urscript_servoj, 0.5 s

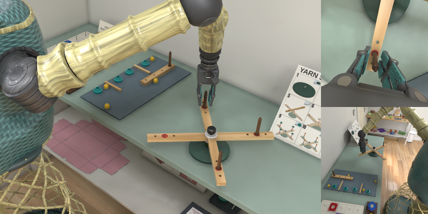R joints 124 28 28 101 -61 -49 -8, 749 -236 116, -3 -4 -100, -80 61 0, 30. Torso joints 688. Base. Camera -237 -1224 1109, 49 63 -60, 80 -60 2
servoj([2.1581, 0.4963, 0.4951, 1.7680, -1.0597, -0.8576, -0.1457])
rq_move(187)
set_torso([0.688])
set_base([0.000, 0.000, 0.0000])

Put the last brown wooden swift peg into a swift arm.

servoj([2.2422, 0.4845, 0.5576, 1.7541, -0.9841, -0.9704, -0.1633])
set_base([0.000, 0.000, 0.0001])
